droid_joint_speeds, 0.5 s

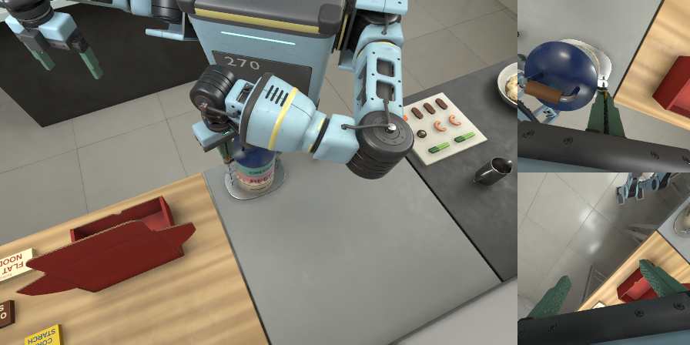R joints 145 79 -90 123 -63 115 -130, 310 -380 339, 0 0 -100, 0 100 0, 110. L joints 109 9 -82 109 94 -97 -33, 351 -29 189, 0 0 -100, 73 -68 0, 3. Torso joints 468. Base. Camera 719 149 817, -46 -12 -88, -24 97 -1

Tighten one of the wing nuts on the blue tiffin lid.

[0.00, 0.00, 0.00, 0.00, 0.00, 0.00, 0.00, 0.00, -0.04, -0.01, 0.04, 0.00, -0.03, -0.05, -2.17, 1.00, 0.000, 0.000, 0.000, 0.000]
